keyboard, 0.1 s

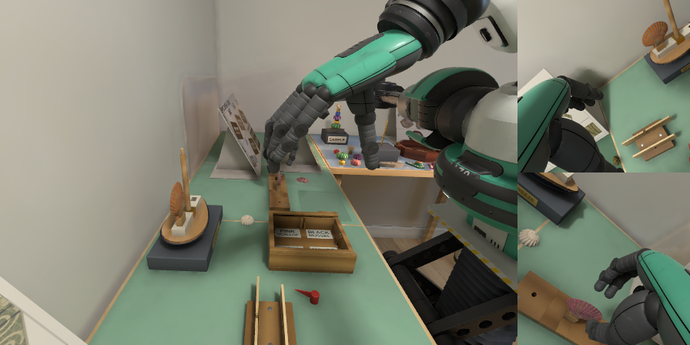R 77 278 708, 0 100 0, -100 0 -2, 34, tips 15 22 125, 24 71 125, 6 71 125, -10 40 66, -22 39 59. L 80 103 275, 0 100 0, 100 0 -3, 96, tips 15 12 123, 21 -106 124, 4 -106 125, -13 -107 122, -28 -104 102. Camera 406, 1 41 91, 100 -3 0

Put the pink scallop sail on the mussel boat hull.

R> a1 f10 x5 thumb 0 2 0 index 0 -3 0 middle 0 -3 0
